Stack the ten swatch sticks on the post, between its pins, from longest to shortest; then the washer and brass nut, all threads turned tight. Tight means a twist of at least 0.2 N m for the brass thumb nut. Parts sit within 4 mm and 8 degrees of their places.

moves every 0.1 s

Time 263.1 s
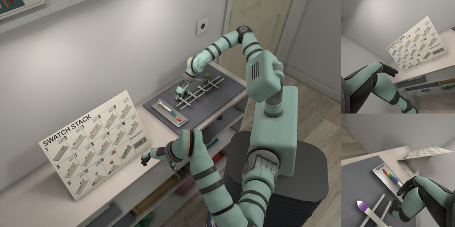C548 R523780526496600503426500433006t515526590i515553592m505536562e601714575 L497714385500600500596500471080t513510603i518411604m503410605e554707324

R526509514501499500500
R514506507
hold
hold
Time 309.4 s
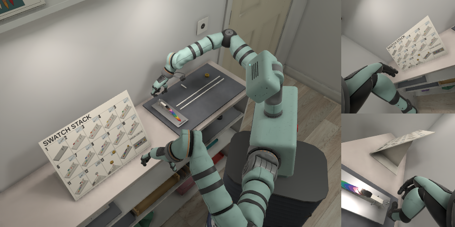C548 R493771525500600500412500453012t514522590i515557592m506536562e579713566 L496714385500600500596500471080t513510603i518411604m503410605e554707324

hold
hold
hold
Rt500498504i499503505m499500504
Rt500489511i500513512m499502518
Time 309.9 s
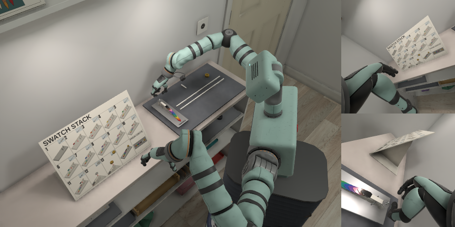C548 R493771525500600500412500453014t514521592i514559595m505536564e579713566 L496714385500600500596500471080t513510603i518411604m503410605e554707324

Rt500480514i501525513m499519536
Rt500476510i503527507m500546538
Rt499478504i504516502m501546526
Ri505507499m501537509
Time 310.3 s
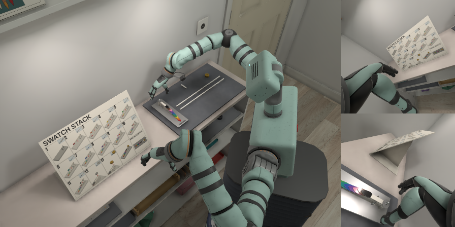C548 R493771525500600500412500453075t514494604i517587605m505577606e579713566 L496714385500600500596500471080t513510603i518411604m503410605e554707324

Rt499493499i504503499m501518500
Rt499497499
hold
R504499503t499504501i500497501m500497500
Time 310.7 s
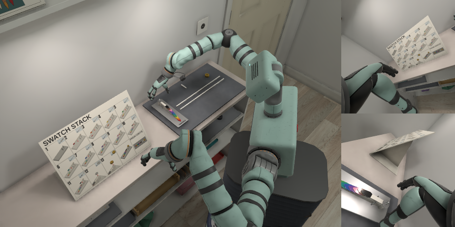C548 R493771525500600500412500453080t513490603i520587605m505589605e579713566 L496714385500600500596500471080t513510603i518411604m503410605e554707324

R516499514t500506501i500499500m500498500
R528499525t500508502i500498500m500497500
R536499531t500505500i500498499m500495500
R538499533t500504500i500499499m500495500
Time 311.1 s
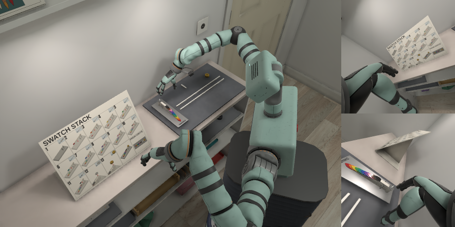C548 R505771536499600500412500453072t513498605i520581607m505584605e591713571 L496714385500600500596500471080t513510603i518411604m503410605e554707324

R538500534i500501498m500495500e539496511
R538500534t500503499i500499498m500495500
R538500534t500504500i500495498m500495500
R538500534t500505500i500492499m500495500
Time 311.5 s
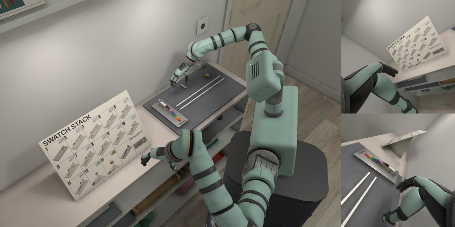C548 R522772551499600500412499453063t513502604i520577605m505578605e609711575 L496714385500600500596500471080t513510603i518411604m503410605e554706324

R538499534t500505500i500495500m500495500
R538500534t500505500i500494500m500495500
R538500533t500505500m500495500
R538499533t500505500i500495500m500495500
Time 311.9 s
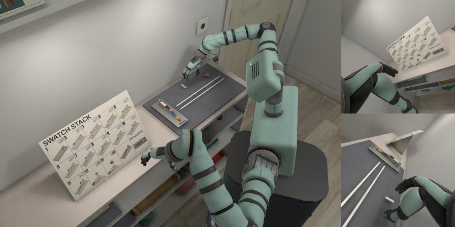C548 R538772565499600500412500453051t513507604i520570605m505573605e626709574 L496714385500600500596500471080t513510603i518411604m503410605e554706324

R538499534t500505500i500496500m500495500
R538501534t500504500i500495500m500495500
R537507533t500504500i500495500m500495500
R535512530t500504500i500495500m500495500
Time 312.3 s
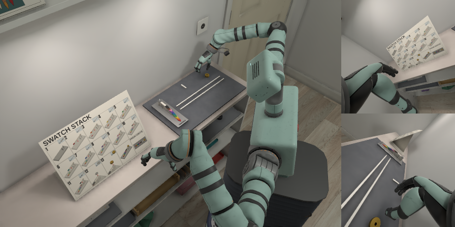C548 R555775580499600500412499453041t513512604i520565605m505567605e638706571 L497714385500600500596500471080t513510603i518411604m503410605e554706324

R527516523t500504500m500495500
R518516516t500501500i500499500m500499500
R509509508t500504500i500498500m500498500
Rt500501500i501500500m500499500
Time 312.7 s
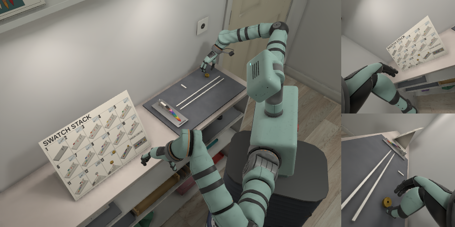C548 R561781586500600500412500453035t513515605i520562605m505563605e640706570 L496714385500600500596500471080t513510603i518411604m503410605e554706324

Rt500504500i500498500m500498500
Rt499500500i500501500m500499500
hold
Rt500499500i500501500
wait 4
R500498499
R500498498
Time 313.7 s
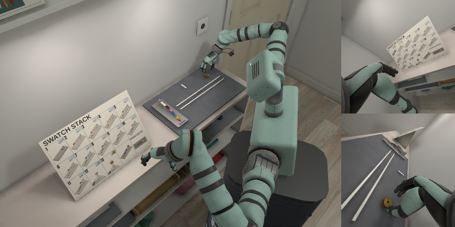C548 R561780586500600500412500453034t513516605i520563605m505562605e640706570 L496714385500600500596500471080t513510603i518411604m503410605e554706324

hold
hold
R501500499
R500508499
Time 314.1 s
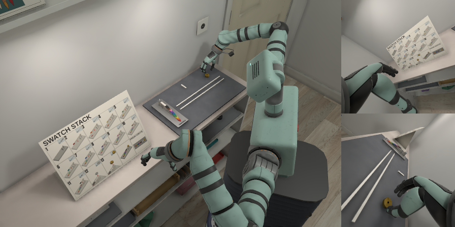C548 R561781585500600500412500453034t513516605i520563605m505562605e640706570 L496714385500600500596500471080t513510603i518411604m503410605e554706324

R499517499
R500518499
R500515499
R501508499
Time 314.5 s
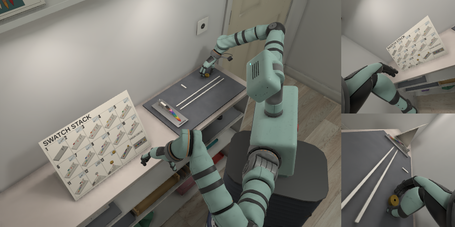C548 R560789585500600500412500453034t513516605i520563605m505562605e637708572 L496714385500600500596500471080t513510603i518411604m503410605e554706324

hold
R501498499500500500500
Rt500503500i500498500m500498500
Rt500505500i500496500m500495500
Rt500505500i500496500
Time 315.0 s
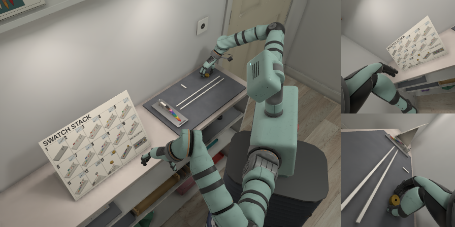C548 R561789585500600500412500453030t513518605i520561605m505560605e637708572 L496714385500600500596500471080t513510603i518411604m503410605e554706324

Rt500505500i500496500m500495500
Rt500504500i500496500m500495500
Rt500504500i500496500m500495500
Rt500499500i500496500m500498500
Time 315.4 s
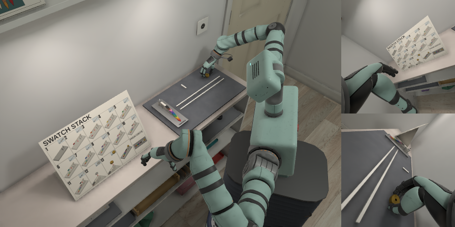C548 R561789585500600500412500453021t513522605i520556605m505555605e637708572 L496714385500600500596500471080t513510603i518411604m503410605e554706324

Rt500499500i500496500m500501500
Ri500495500
Ri500495500
Rt500506499i500499499m500497499
